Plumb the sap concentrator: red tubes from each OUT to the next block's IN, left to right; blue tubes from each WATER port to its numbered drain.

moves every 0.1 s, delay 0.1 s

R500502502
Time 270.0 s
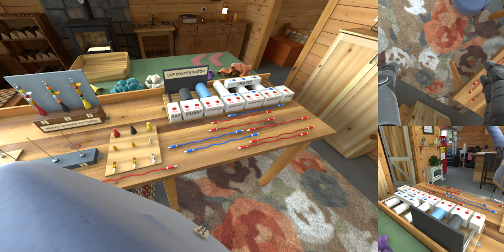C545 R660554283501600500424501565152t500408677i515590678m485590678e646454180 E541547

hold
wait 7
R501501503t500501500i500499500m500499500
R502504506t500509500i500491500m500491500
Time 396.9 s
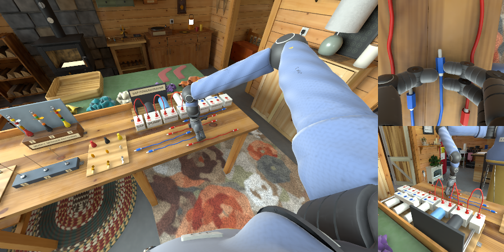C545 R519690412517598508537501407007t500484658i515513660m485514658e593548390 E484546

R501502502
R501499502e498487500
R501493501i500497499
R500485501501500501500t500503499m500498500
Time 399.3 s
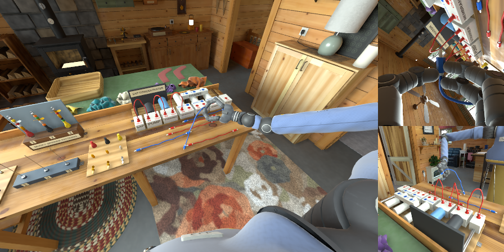C545 R528633423416504554463569437004t500485659i515513661m485510659e674567330 E484546

R506464523514501533500t500514492i500486493m500491495
R505466527514501533500e463538538
R502473534512501528500t500515491i500485493m500491495e458538539
R499483541509501522500t500515490i500484492m500490495e459535534
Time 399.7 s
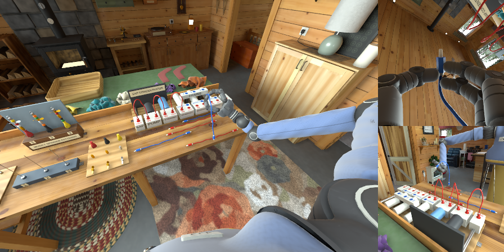C545 R530616432424458550435557450003t500486659i515513661m485509659e663581341 E484546

R497496548505501514500e468535521
R496508554500501507500t500517489i500483491m500490494e476531512
R497520554492500501500e485516508
R497528551484500497500t500518488i500482490m500489493e495496506
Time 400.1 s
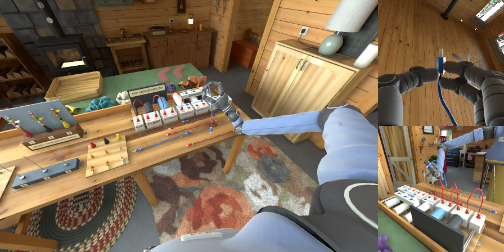C545 R530614452432444548427548452002t500486659i515513661m485508659e648596351 E484546

R498538546475499492500
R499545542469498489500
R501547538465497488500t500519487i500481489m500488493
R501548535464497487500e514461500
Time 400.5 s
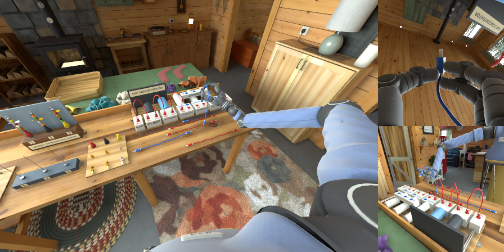C545 R529630471426472561433534434002t500486660i515513662m485508658e647593353 E484546

R500547534465497487500t500520486i500480489e506461506
R501544534467497487500
R502536531473498489500t500521485i500479488m500487492
R502527525479498492500
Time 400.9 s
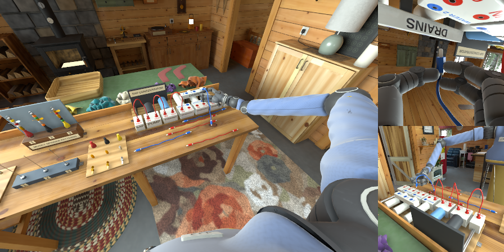C545 R529649485421513561440509420002t500486660i515513662m485508658e647582356 E484546

R501518518487499495500
R501509512493500496500t500522484i500478487m500486492
R500505506
hold
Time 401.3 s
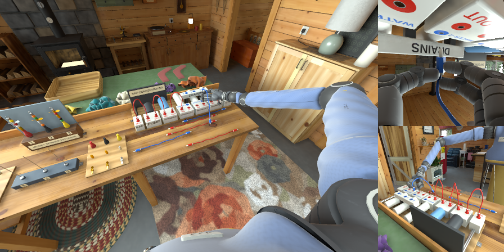C545 R529656490422527556442500419001t500486660i515513662m485507658e643579360 E484546

Rt500523483i500477486m500485491
hold
hold
hold
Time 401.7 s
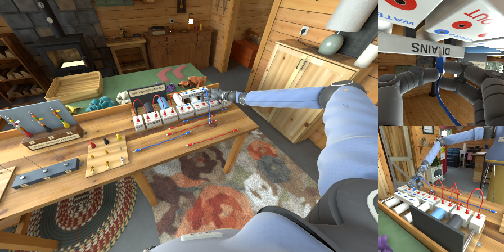C545 R529655491422527556441500419001t500486660i515513662m485507659e643578361 E484546

R502505502500501504500
R503508502500501508500
R505512502500501510500
R505514502501501510500
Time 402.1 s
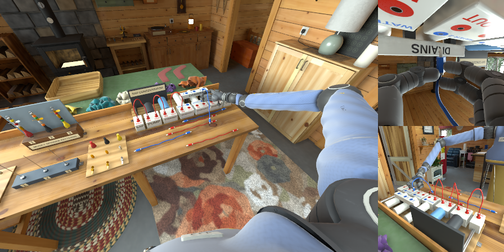C545 R530656491421522557441496419001t500486660i515513662m485507659e642581361 E484546

R503515501501501507500
R501514501
R500512502e500499500
R500510501500500501500e500497501
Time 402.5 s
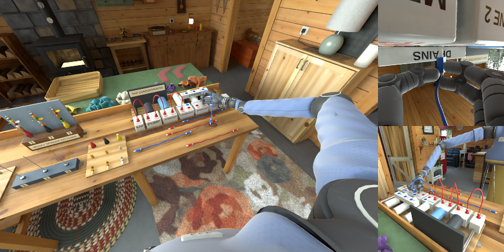C545 R530661491420515558441493420001t500486660i515513662m485507659e640589359 E484546

R500508501
R501507501
hold
hold
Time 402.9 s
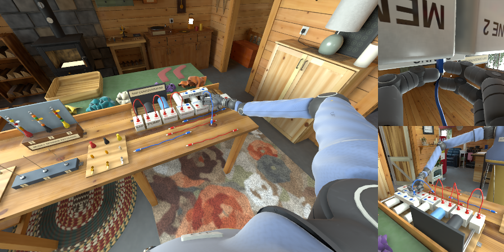C545 R530663491420514558441493420001t500486660i515513662m485507659e639590361 E484546

hold
hold
R501507502
R501509501
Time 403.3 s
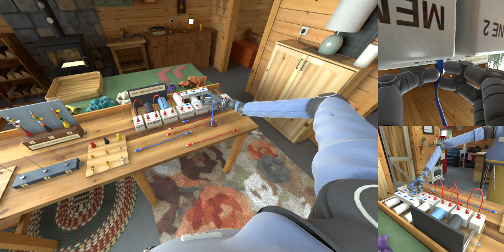C545 R531663491420514558441493420001t500486660i515513662m485507659e639590361 E484546

R501511501
R500513501
R500515501
R501515501
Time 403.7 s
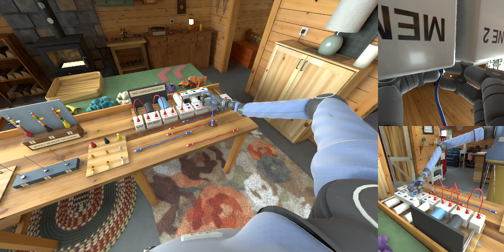C545 R531664492420514558441493420001t500486660i515513662m485507659e638591362 E484546

R501516501
R501517501
R501517501
R501517501
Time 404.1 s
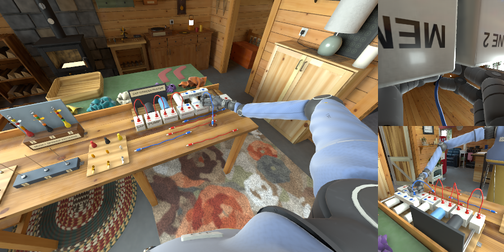C545 R531666493420514558441493420001t500486660i515513662m485507659e638593364 E484546

hold
hold
R501507502
R501503502
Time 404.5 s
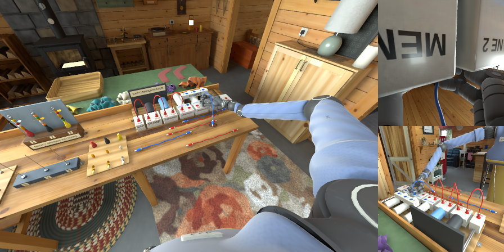C545 R531666493420514558441493420001t500486660i515513662m485507659e637594364 E484546

R501501502
R501500502
hold
hold
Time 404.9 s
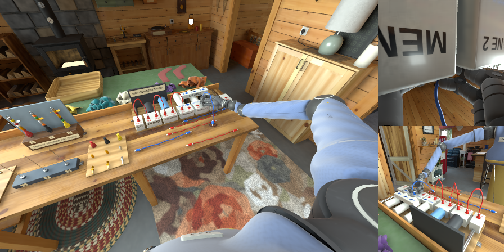C545 R531666491420515558441492420001t500487660i515513662m485507659e638592361 E484546

Rt500521485i500479488m500488492
R500499501t500509492i500491493m500499497
R501499501t500495498i500504497m500511501
Rt500489500i500509498m500515501
